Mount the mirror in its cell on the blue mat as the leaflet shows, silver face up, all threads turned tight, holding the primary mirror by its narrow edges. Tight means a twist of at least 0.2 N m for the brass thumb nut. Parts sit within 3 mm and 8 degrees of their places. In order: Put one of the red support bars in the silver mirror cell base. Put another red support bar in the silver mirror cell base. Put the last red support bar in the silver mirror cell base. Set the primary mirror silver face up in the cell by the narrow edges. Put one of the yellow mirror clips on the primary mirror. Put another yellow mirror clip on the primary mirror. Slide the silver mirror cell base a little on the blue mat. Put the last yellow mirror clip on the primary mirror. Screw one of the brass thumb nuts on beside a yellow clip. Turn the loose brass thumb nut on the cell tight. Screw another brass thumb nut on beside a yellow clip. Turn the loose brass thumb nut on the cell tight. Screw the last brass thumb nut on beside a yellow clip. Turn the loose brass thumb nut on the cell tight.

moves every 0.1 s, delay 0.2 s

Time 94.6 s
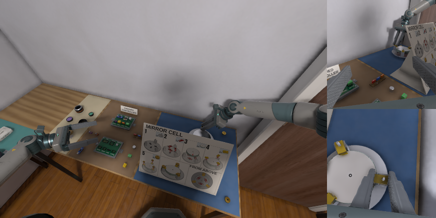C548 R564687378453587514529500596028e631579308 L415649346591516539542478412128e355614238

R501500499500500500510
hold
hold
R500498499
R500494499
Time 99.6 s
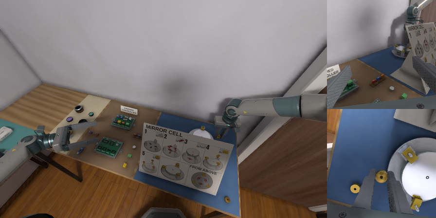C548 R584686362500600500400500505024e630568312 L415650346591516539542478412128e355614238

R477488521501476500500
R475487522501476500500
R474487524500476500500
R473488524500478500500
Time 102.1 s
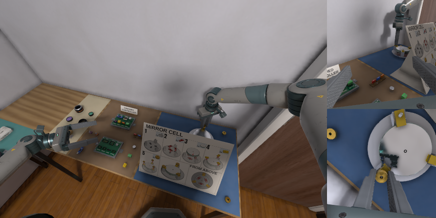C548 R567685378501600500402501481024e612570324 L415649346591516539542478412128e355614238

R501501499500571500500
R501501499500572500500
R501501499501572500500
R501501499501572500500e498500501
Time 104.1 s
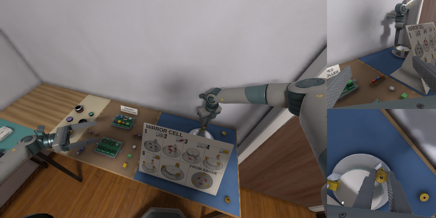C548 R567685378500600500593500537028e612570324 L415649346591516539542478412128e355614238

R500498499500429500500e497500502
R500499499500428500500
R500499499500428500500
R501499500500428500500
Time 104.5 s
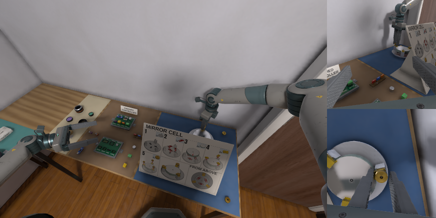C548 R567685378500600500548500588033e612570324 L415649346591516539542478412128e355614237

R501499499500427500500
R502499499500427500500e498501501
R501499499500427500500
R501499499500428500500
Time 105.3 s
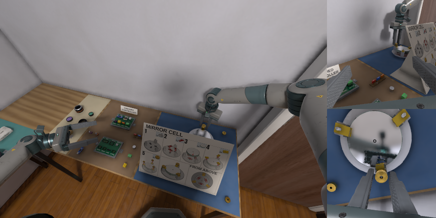C548 R567685378500600500409500542033e612570324 L415649346591516539542478412128e355614237

R501499499500435500468
R501499499500473500500
R501499499500517500500
R501499499500552500500e497500501
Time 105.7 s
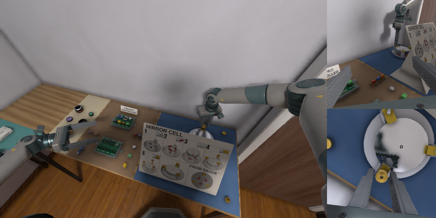C548 R567685378500600500406500466024e612570324 L415649346591516539542478412128e355614237

R501499499500567500500
R501500499500571500500
R501500499500572500500
R501500499500573500500
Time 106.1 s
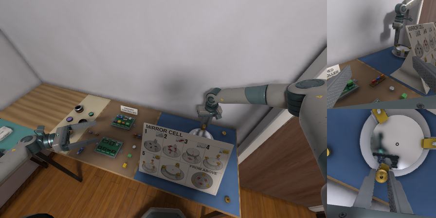C548 R567686378500600500401500517024e612570324 L415650346591516539542478412128e355614237

R501500499501573500500e497499502
R501500499501573500500
R501500499500572500500
R501500499500572500500
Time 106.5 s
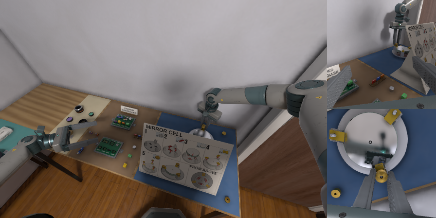C548 R567686379500600500445500583024e612570324 L415650346591516539542478412128e355614238

R501500499500573500500
R501500499500573500500
R501500499500573500500e497500502
R501500499500573499500
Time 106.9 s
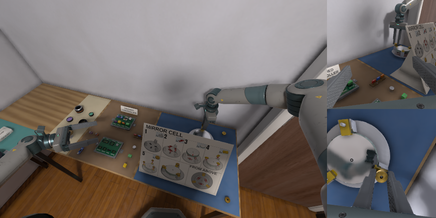C548 R567686378500600500523500597024e612571324 L415650346591516539542478412128e355614238

R501500499500565499510
R501500499500527500508
R501499499500483500500
R500499499500448500500
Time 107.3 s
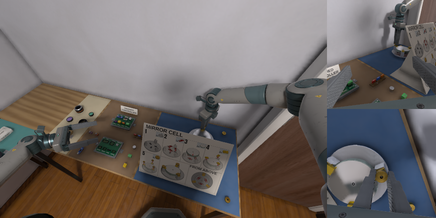C548 R567686378500600499585500553034e611570324 L415650346591516539542478412128e355614238

R500498499500433500500
R500499499500428500500e498500501
R501499499500428501500
R501500499500427501500
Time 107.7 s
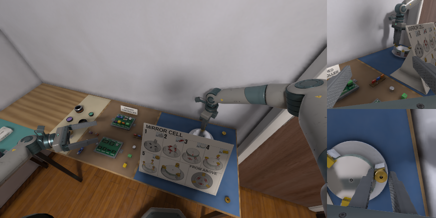C548 R567686378501600500548500588032e612570324 L415650346591516539542478412128e355614237

R501499499500428500500
R501499499500427500500
R501499498500427500500e498500501
R501499499500427500500
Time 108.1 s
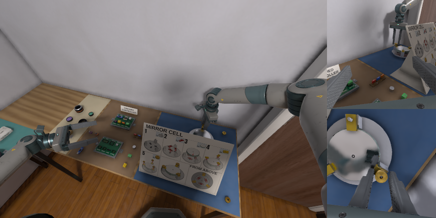C548 R567685378500600500469500595032e612570324 L415649346591516539542478412128e355614237

R501499499500428500500
R500499499500428500500
R501499499499428500500
R501500499499427500500e496501501
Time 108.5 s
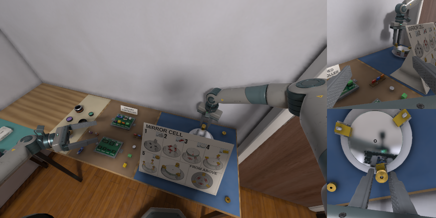C548 R567685378500600500409500542032e612570324 L415649346591516539542478412128e355614237

R501500499500435500468
R500500499500473500500
R501500499500517500500
R501500499500552500500
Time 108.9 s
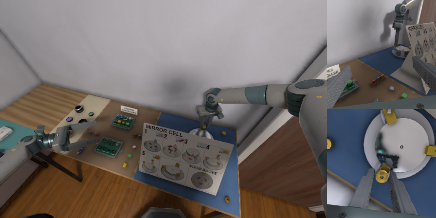C548 R567686378500600500406500466024e612571324 L415650346591516539542478412128e355614237

R501500499501567500500e499501501
R501500499501571500500
R501500499500572500500
R501500499500572500500
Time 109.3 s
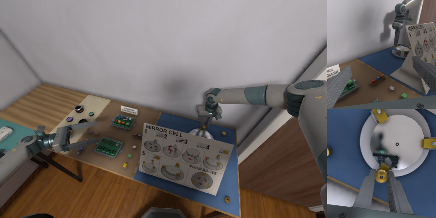C548 R567686379500600500401500517024e612570324 L415650346591516539542478412128e355614238

R501500499500573500500e496500502
R501500499500573500500
R501500499500573500500
R501500499500573500500
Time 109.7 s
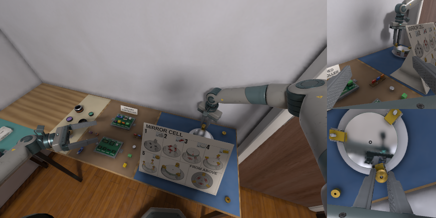C548 R567685379500600500445500583024e612570324 L415649346591516539542478412128e355614238

R501500499500573500500
R501500499500573499500e496500502
R501500499500572499500
R501500499500572499500
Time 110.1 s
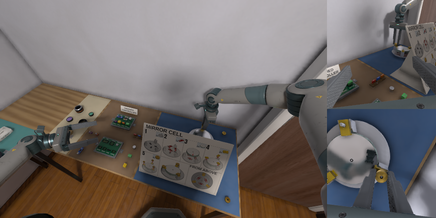C548 R567686378500600500524500597024e612570324 L415650346591516539542478412128e355614238

R501500499501569500500
R501500499501550500500
R501500499501528500500
hold
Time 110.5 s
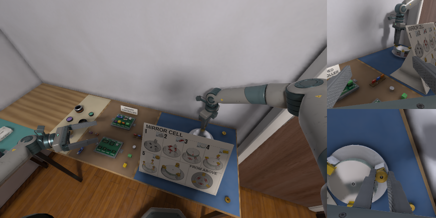C548 R567686378500600500586500551024e612570324 L415650346591516539542478412128e355614238

hold
hold
hold
R501500499500477500510
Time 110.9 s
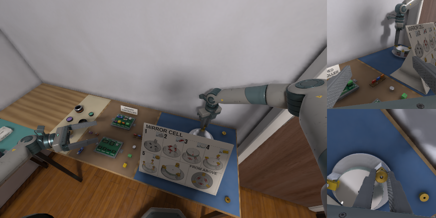C548 R567686378500600500593500537024e612570324 L415650346591516539542478412128e355614238

R501500499500454500509e496500502
R501500499500436500500
R500499499500430500500
R500498499500428500500
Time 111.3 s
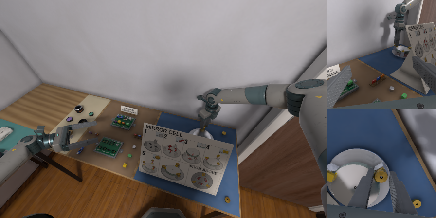C548 R567686378500600500572500569033e612570324 L415650346591516539542478412128e355614237

R500498499500427500500
R501499499500427500500
R501499499500428500500e498501501
R501499499500428500500
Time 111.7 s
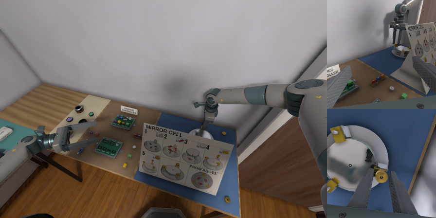C548 R567686378501600500499500600033e612571324 L415650346591516539542478412128e355614237

R501499499500428500500
R501499499499427500500
R501499499499427500500
R501499499499427500500e497501502
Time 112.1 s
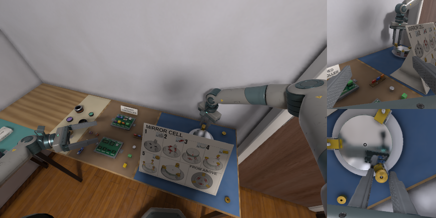C548 R567686378501600500426500568033e612571324 L415650346591516539542478412128e355614237

R500499499500427501500
R500499499500427501500
R501499499500435500468
R501499499500473500500
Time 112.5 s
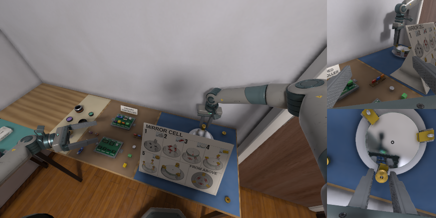C548 R567685378500600500400500492033e612570324 L415649346591516539542478412128e355614237

R501499499500517500500e496500502
R501500499500552500500
R501500499500567500500
R501500499500572500500
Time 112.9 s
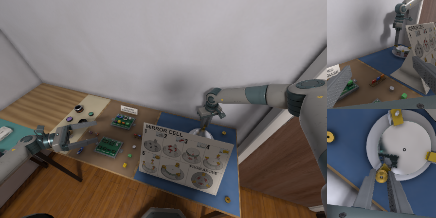C548 R567686378500600500401500486024e612570324 L415649346591516539542478412128e355614237

R501500499500573500500
R501500499500573500500e497499502
R501500499500573500500
R501500499500572499500
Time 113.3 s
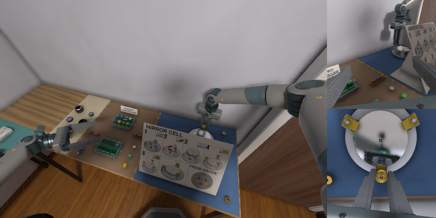C548 R567686378500600500422500563024e612571324 L415650346591516539542478412128e355614238

R501500499500572499500
R501500499500572499500
R501500499501573500500
R501500499501573500500
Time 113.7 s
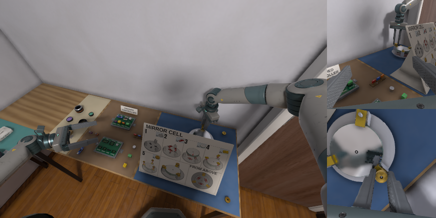C548 R567686378500600500492500600024e612570324 L415650346591516539542478412128e355614238

R501500499501573500500e498500501
R501500499500573500500
R501500499500565500510
R501500499500527500508
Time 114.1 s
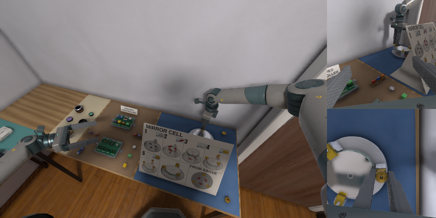C548 R567686378500600500568500573024e612570324 L415650346591516539542478412128e355614238

R501500499500483500500
R501499499500448500500e498500501
R501499499500433500500
R500498499500429500500
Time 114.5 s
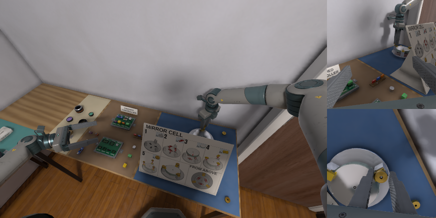C548 R567686378500600499572500570032e612571324 L415650346591516539542478412128e355614237

R500498499500428500500
R500499499500427500500
R501500499500427501500e498501501
R501500499500427501500
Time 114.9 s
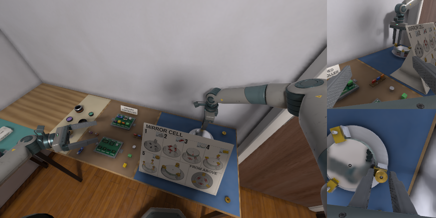C548 R567685378501600500499500600032e612570324 L415649346591516539542478412128e355614237

R501499499500428500500
R501499499500428500500
R501499498500428500500
R501499499500427500500
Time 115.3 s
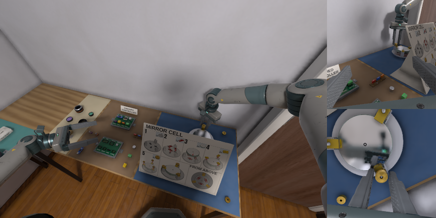C548 R567686378500600500426500568032e612570324 L415649346591516539542478412128e355614237

R501499499500427500500e498500501
R501499499500427500500
R501499499500435500468
R500499499500473500500
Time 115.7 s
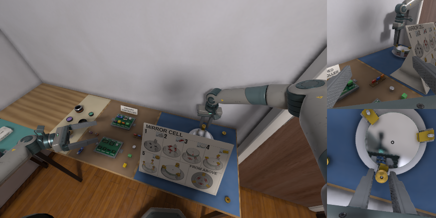C548 R567686378500600500400500492032e612570324 L415649346591516539542478412128e355614237

R501499499500517500500
R501500499500552500500e496500502
R501500499500567500500
R501500499500572500500
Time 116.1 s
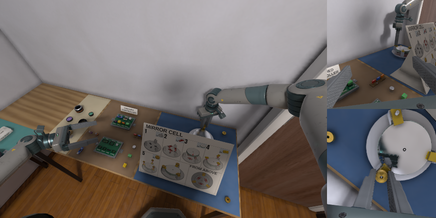C548 R567686378500600500401500487024e612570324 L415649346591516539542478412128e355614237

R501500499500572500500
R501500499500572500500
R501500499500572500500
R501500499500573500500e497500502
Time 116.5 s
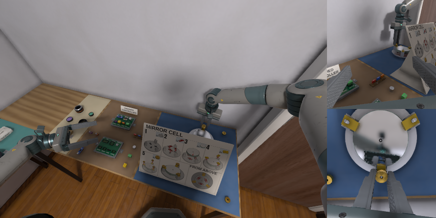C548 R567686378500600500422500563024e612571324 L415650346591516539542478412128e355614238

R501500499500573500500
R501500499500573500500
R501500499500573500500
R501500499500573500500
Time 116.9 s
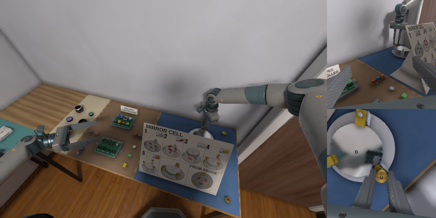C548 R567685378500600500493500600024e612570324 L415649346591516539542478412128e355614238

R501500499500573500500e496500502
R501500499500572500500
R501500499500569499500
R501500499500550500500
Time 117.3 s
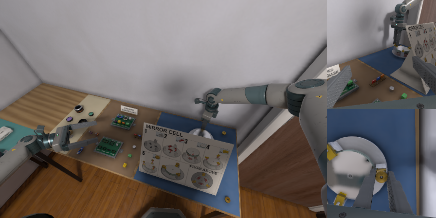C548 R567686378500600500568500573024e612570324 L415649346591516539542478412128e355614238

R501500499500528500500
hold
hold
hold
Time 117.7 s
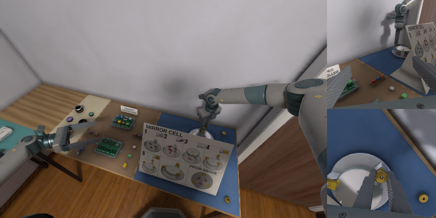C548 R567686378500600500593500537024e612570324 L415650346591516539542478412128e355614238

hold
R501500499500477500510
R501500499500454500509
R501499499500436500500
R500498499500430500500
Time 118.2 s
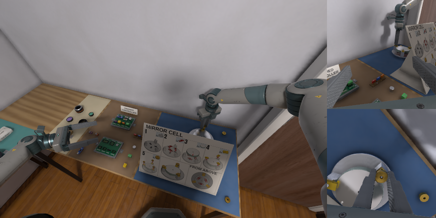C548 R567686378500600500588500547034e612570324 L415650346591516539542478412128e355614238

R500498499500428500500e498500501
R500499498500427500500
R500499499500427500500
R501499499500427500500
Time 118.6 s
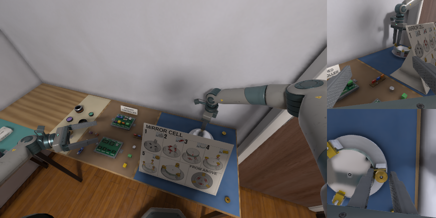C548 R567686378500600500530500596033e612570324 L415650346591516539542478412128e355614237

R501499499500428500500e498501501
R501500499499428500500
R501499499499428500500
R501499499499427500500
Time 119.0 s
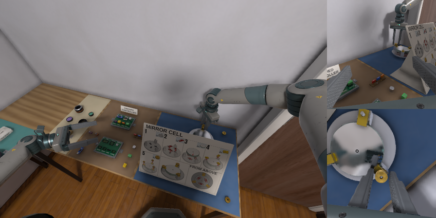C548 R567686378501600500450500587033e612570324 L415649346591516539542478412128e355614237

R501499499500427501500
R501499499500427501500e498500501
R501499499500427501500
R500499499500435500468
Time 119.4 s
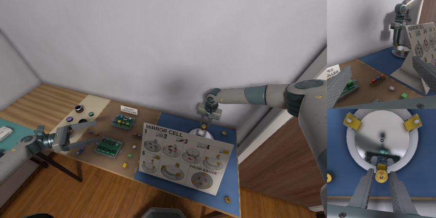C548 R567686378500600500403500523033e612571323 L415650346591516539542478412128e355614237

R501499498500473500500
R500500499500517500500
R501499499500552500500
R501500499500567500500e497500502
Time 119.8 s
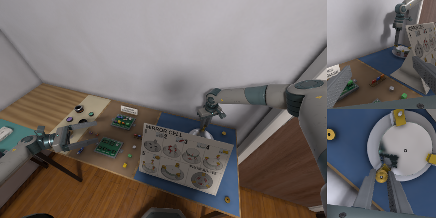C548 R567686378500600500406500465024e612571324 L415650346591516539542478412128e355614237

R501500499500572500500
R501500499500572499500
R501500499500573499500
R501500499500573499500
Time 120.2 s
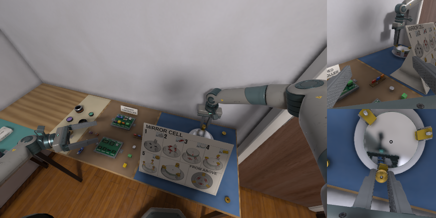C548 R567686379500600500407500536024e612570324 L415650346591516539542478412128e355614238

R501500499500573500500
R501500499500573500500e498500501
R501500499501572500500
R501500499501572500500
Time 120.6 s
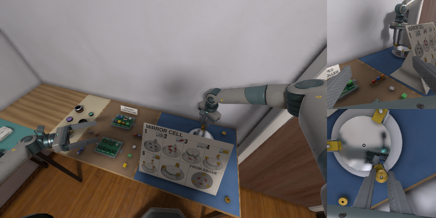C548 R567686378500600500463500593024e612571324 L415649346591516539542478412128e355614238

R501500499500572500500
R501500499500573500500
R501500499500573500500e497500501
R501500499500566500510
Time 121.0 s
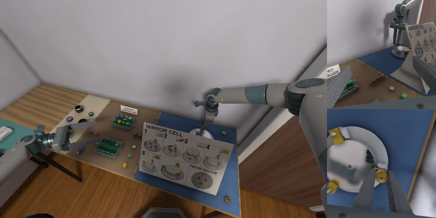C548 R567685378500600500542500591024e612570324 L415649346591516539542478412128e355614237

R501500499500527500509
R501500499500483500500
R500499499500448500500
R500498499500433500500
